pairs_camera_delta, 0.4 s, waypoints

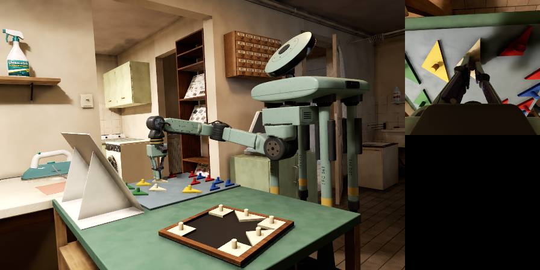R -205 190 1271, 5 100 6, 82 -8 56, 9. Base. Camera 294, -5 -100 -6

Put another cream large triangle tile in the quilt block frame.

position x=+0 y=-22 z=-4 rotation rx=+0.0 ry=-0.7 rz=+0.0 grip=-9 | base forward=+0 left=+0 turn_left=+0.0
